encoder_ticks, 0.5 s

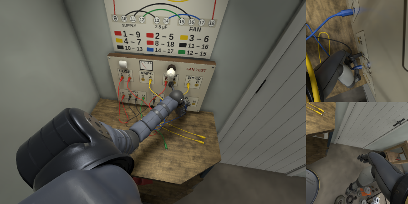R joints -9 4 -6 139 0 -101 1, 360 -193 160, -14 -6 -99, 98 10 -14, 96, tips 15 -12 123, 21 106 124, 4 106 125, -13 107 122, -28 104 102. L joints 20 18 0 79 17 -71 149, 643 357 93, 86 -25 -45, 33 -39 86, 0, tips 16 -36 106, 19 -58 108, 7 -45 62, -10 -43 56, -22 -42 51. Torso joints 815. Base. Head 49 46. Camera 102 60 728, 46 53 -72, 76 -65 0
1942,2092,1978,3630,2049,903,2055,96,15,-12,123,21,106,124,4,106,125,-13,107,122,-28,104,102,2280,2254,2052,2951,2241,1237,3746,0,16,-36,106,19,-58,108,7,-45,62,-10,-43,56,-22,-42,51,815,0,0,2048,2608,2569

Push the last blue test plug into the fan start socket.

1947,2091,1975,3625,2046,903,2055,96,15,-12,123,21,106,124,4,106,125,-13,107,122,-28,104,102,2303,2249,2051,2916,2216,1259,3759,0,21,-59,91,24,-35,92,7,-44,63,-11,-43,55,-22,-42,51,815,0,0,2048,2607,2568
